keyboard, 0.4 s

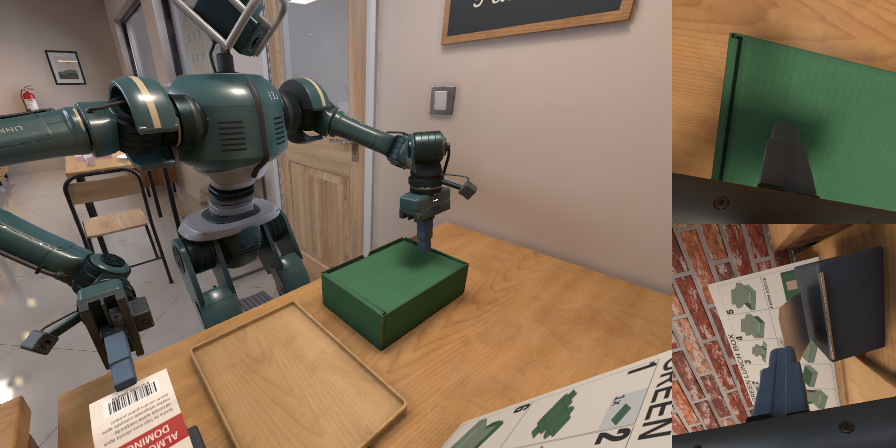R -250 301 261, 61 17 -78, -11 99 13, 0. L 186 317 608, 6 100 -5, -78 1 -62, 0. Base. Camera 1235, -1 40 92, 100 2 0

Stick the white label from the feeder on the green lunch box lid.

R> d54 r8 w62
